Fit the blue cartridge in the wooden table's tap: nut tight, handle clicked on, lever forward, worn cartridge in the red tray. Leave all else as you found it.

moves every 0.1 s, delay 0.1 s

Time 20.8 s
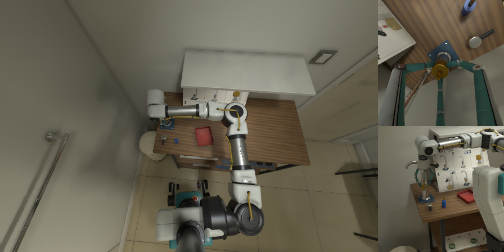C566 R460712362501599517410508458036t500475698i520512697m476511699e548640326

R498499500501433487500
R498499500501433487500
R498499499500433487500e499496499
R498499499500433487500t500539485m549475475
R498499499501433487500
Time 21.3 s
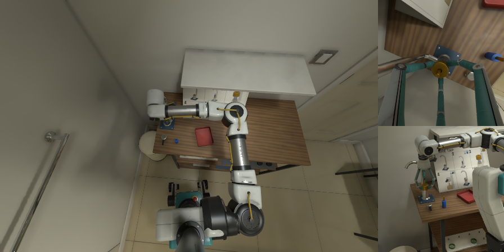C566 R460712362501599517488517402037t500475698i522510697m479512697e548639326

R499499499501433487500i451476475m546473477
R500499499501433487500i448477474m543472478e499498500
R500499499501437488500i447477473m541470479
R500499499501455491500
R500499499501476495500
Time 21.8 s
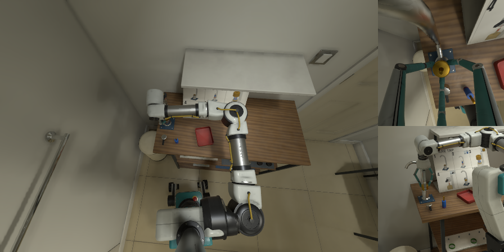C566 R460712362501599517582509443036t500476698i524510699m481514696e548638325

hold
Ri448476472m543470478
hold
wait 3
R500500500i447477472m542469479
hold
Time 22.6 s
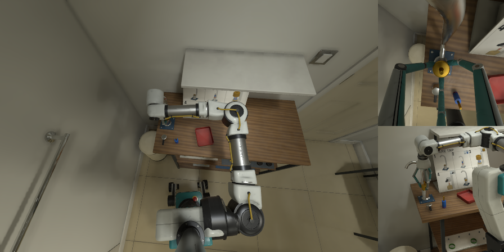C566 R460712362501599517589507454036t500476698i523511699m480513696e549638325

hold
R499500499502501500500t500520494i472487489m523484492
R499500499502503500500t500501500i501499500m502501500
R499500499502504500500t500499500i502500500m501501500
R499501499501506500500t500498500i502500500m500501500
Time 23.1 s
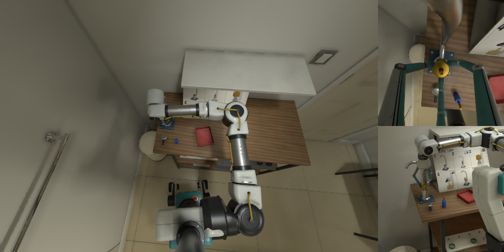C566 R460712362501598517588508452040t500474698i524512699m477514697e549638326

R499500499501512501500t500498500i502500500
R499500499501521503500t500498500i502501500m499501500e499500500
R499499499501536507500t500493501i506504500m494503501
R499499499502551510500t500493501i505505500m492503502
R499498499502561511500t500495501m493502502e500502500
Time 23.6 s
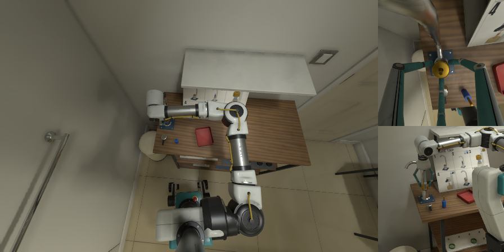C566 R461712362502598518569512429051t500468699i529514699m474517698e548638325

R499499499501565512500m497500501
R499499499501566512500i500501500e498500500
R499499499501566512500
R500499499501566512500
R499499499501566512500
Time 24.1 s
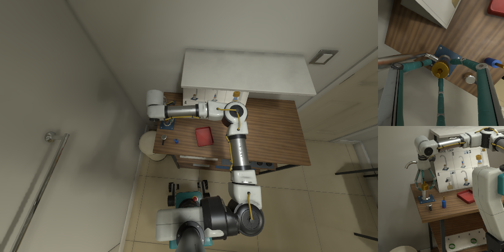C566 R460712362502598518470518406058t500465699i531517699m469518699e548639325

R499499499501566512500e500503500
R499499499501566512500
R499498498501566512500
R499499498501566512500e502504500
R499499499502566512500
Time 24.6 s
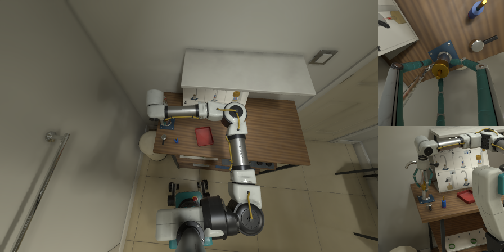C566 R461712362502598518407508465058t500465699i530517699m469518699e548640326

R499499499502566512500
R499499499501566512500e499505501
R500499499501566513500
R500499499501566513500
R500499499502566512500e501504500
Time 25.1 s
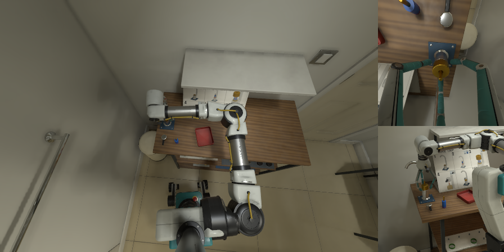C566 R461712362502598518419491558058t500465699i530517699m469518699e548641326

R499499499501566512500
R498499499501566512500
R499499499501566512500e501505500
R499499499501566512500
R500499499502566512500
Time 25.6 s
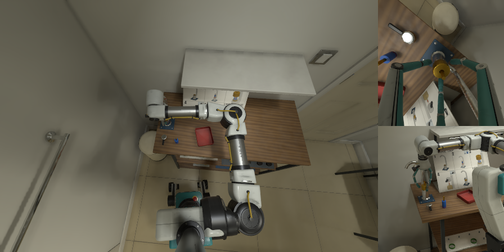C566 R460712362502598518505482598058t500465699i530517699m469518699e548644326

R499499498502566512500e501505500
R499500499502566512500
R499499499501562512500
R499499499501544509500
hold
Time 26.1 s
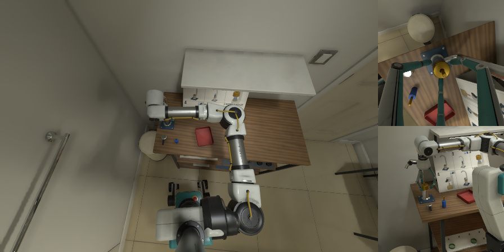C566 R460712362502598518585489551058t500465699i530517699m469518699e548646326

hold
hold
hold
R499499499500499499500t500503500i497499500m502499500
R499499499500498499500t500508500i493496500m507496500
R499499499500496499500t500512500i490494500m510494500
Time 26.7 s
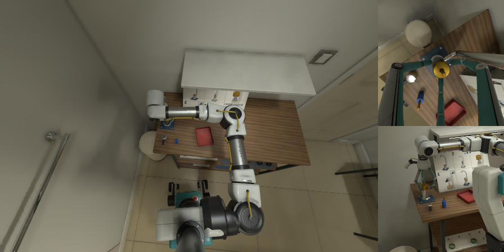C566 R460712362501598518591491541055t500467699i529517700m470517699e549647326

R499499498500494499500t500503499i495497499m505498499
R499499499500486497500t500515495i480489493m520489493e500496500
R499499499499476495500t500530489i463479483m537479484
R499498499499460492500t500541483i451471473m549472474
R500498499499448490500t500539484m548473475
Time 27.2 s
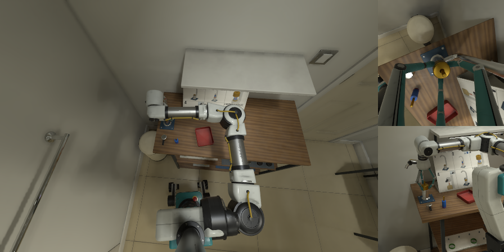C566 R460712362502598518580488559038t500475698i521514698m477512698e548645326

R500497499499439489500t500538485i454470474e502494499
R500497499499436488500t500537486i454469474m549474475
R500497499499434488500i455468474m550474474
R501497499500434487500
R501497500500434487500t500536486i457467475m552475472e498495500
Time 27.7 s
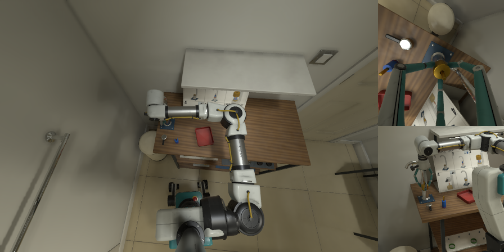C566 R460712362501598517491483598037t500476697i519515698m476512699e549644326

R500498500500435487500
R500498500500435487500i458467476
R500497500500435487500e498494499
R500497501500434487500
R499497501500434487500
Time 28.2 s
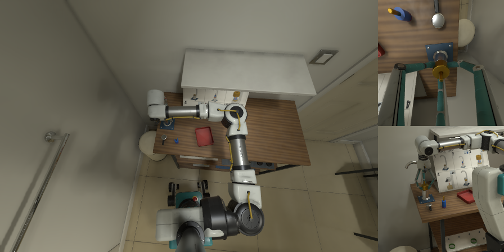C566 R461712362501599517412492548037t500476697i519513697m476512699e549642326

R499497500500434487500e498494499
R499497500501434487500
R499497500501434487500t500538485i458469477m552477472
R499497500501434487500
R499497500501434487500e496496500
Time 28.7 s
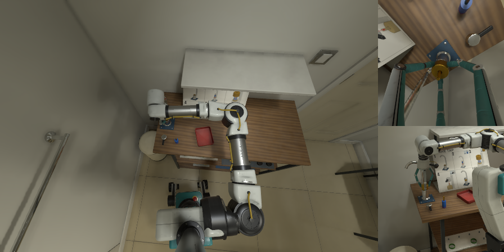C566 R461712362501599517412508454037t500475698i521511697m478513698e549640326

R498498499501434487500i456470477m550475473
R499498499501434487500i454472477m548474474
R499498498501435487500m546474476e498496499
R500498499501435487500i452474477m544474477
R500498499501435488500i451474476m544473477
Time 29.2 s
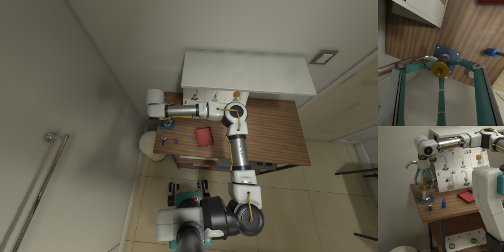C566 R460712362501599517490517402037t500475698i524510698m481514697e548639325

R500498499500434488500
R500498499500434487500i449474474m542472478e500497499
R500498499501434487500
R500498499501438488500
R500498499501456492500i448474472m542471478
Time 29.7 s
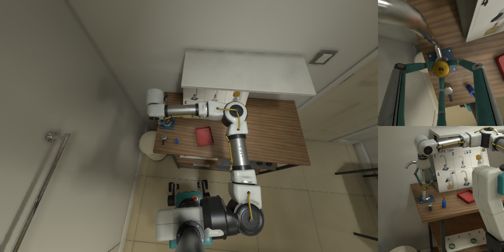C566 R460712362501599517571511430037t500475698i524510699m481514696e548638326

R500498500501477495500
R500499500502492498500i448475472m541470478
hold
hold
R499499499502502500500t500529490i460480481m533477485
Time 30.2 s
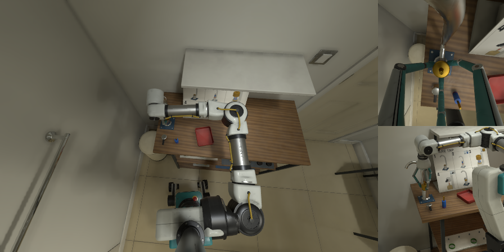C566 R461712362501599517589507455037t500475697i523511699m479513696e549639326

R499499499502503500500t500510498i486493496m512492497
R500499499502504500500t500499500i501500500m500500501
R500499499501506500500t500499500i501501500m499500501
R500499499501512501500t500499499i501501499m499500500e498498500
R499499499501521503500t500499500i501501500m499500500
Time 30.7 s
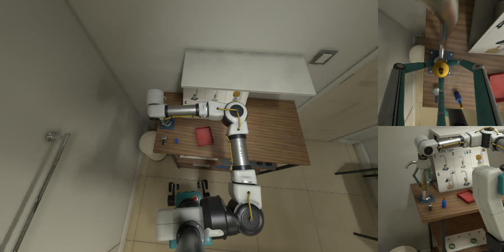C566 R461712362502598518586508450042t500472698i525512700m477515698e549639326

R499499499501536507500t500495500i506504500m496502500
R499499499501551510500t500493501i506505500m493502501e501500500
R499499499502561511500m492503502
R499499499501565511500t500497501m496501502
R498499498501566512500
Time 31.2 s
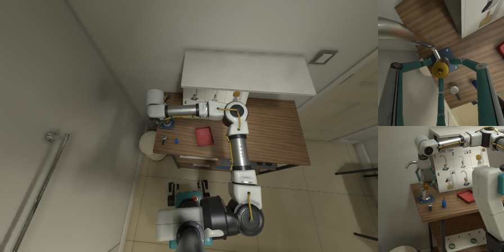C566 R461711362502598518538516409057t500465699i531517699m469518699e549638325

R499499499501566512500t500500501e499505501
R500499499502566512500
R499499499502566512500e500501500
R499499499501566512500
R499499499501566512500
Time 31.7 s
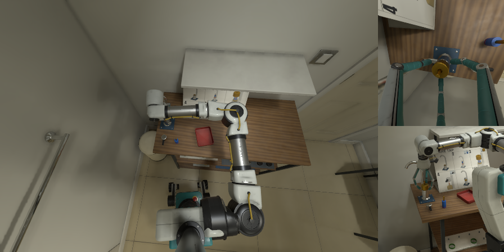C566 R461711362502598518443516419058t500465700i531517699m469517700e549639325

R499499499501566512500e498505501
R499499499501566512500
R499499499501566512500e500502500
R499499499501566512500
R499499499502566512500
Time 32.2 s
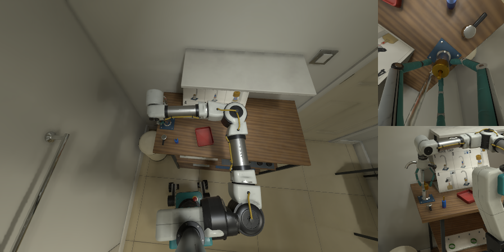C566 R461712362502598518401499513058t500465700i531517699m469517700e548640326

R499499498502566512500
R499499499502566512500e502504500
R500499499501566512500
R499499499501566513500
R499499499501566513500e501505501
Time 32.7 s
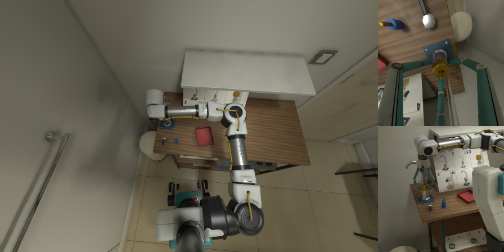C566 R461712362502598518448486584058t500465700i531517699m469517700e548642326

R499499499502566512500
R499499499501566512500
R499499498501566512500e500504500
R500499499501566512500
R500499499502566512500
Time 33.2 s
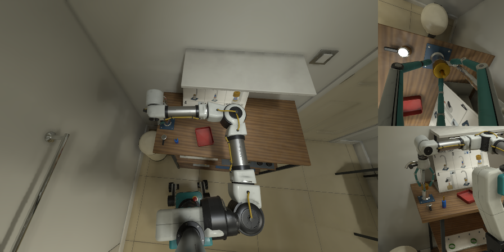C566 R461711362502598518543483589058t500465700i531517699m469517700e548644326

R499499499501562511500
R499499499501544508500
hold
R499499498501508501500
hold
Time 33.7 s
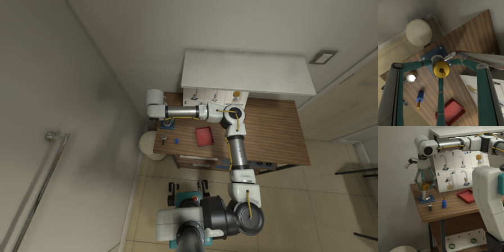C566 R461712362502598518591491541058t500465700i531517699m469517700e548646326

hold
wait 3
R499499499500498500500t500506500i495498500m505497500
R500499499500496500500t500511500i490495500m510494500e502498500
R500499499500495500500t500511500i490494500m510494500
R500499499500494499500t500510498i488493497m513493497
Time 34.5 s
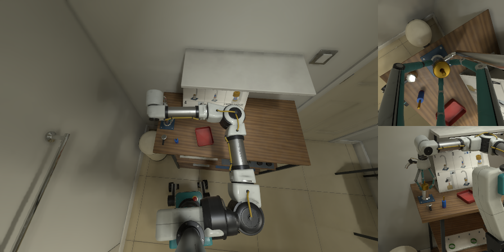C566 R460712362501598518590491542047t500471700i527515699m474515700e548646326

R499499500500487497500t500525491i471483488m530483487
R499499500499477495500t500538484i454474477m546474476
R499498500499460493500i456474478m545475477
R500498499499447490500t500537485i455472476m548474475e500496500
R500497500500438489500t500538485i454470474m550472473
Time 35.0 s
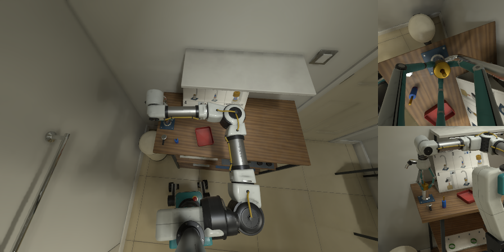C566 R460712362502598517576487564037t500476698i521514699m477512699e548645326

R500497500500435488500i454469474m551472472
R500497500500434488500e501493499
R501497500500434487500t500538485i456468475m553474471
R500498500500434487500
R500498500500435487500
